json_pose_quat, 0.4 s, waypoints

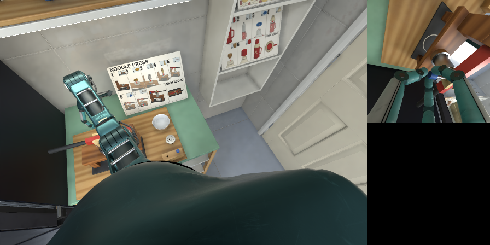R 594 154 239, -30 21 -93, -94 9 33, 12, tips 0 -11 152, 14 8 153, -14 8 154. Base. Camera 89 -30 890, 44 -22 -87, -45 -89 0
{"arm": {"position": [0.594, 0.154, 0.239], "rotation": [0.044, 0.649, -0.737, -0.182], "gripper": 0.012, "thumb": [0.000, -0.011, 0.152], "index": [0.014, 0.008, 0.153], "middle": [-0.014, 0.008, 0.154]}, "base": [0.000, 0.000, 0.000]}

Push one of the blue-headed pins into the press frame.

{"arm": {"position": [0.566, 0.159, 0.239], "rotation": [0.046, 0.649, -0.737, -0.183], "gripper": 0.000, "thumb": [0.000, -0.011, 0.153], "index": [0.001, 0.000, 0.146], "middle": [-0.001, 0.000, 0.147]}}
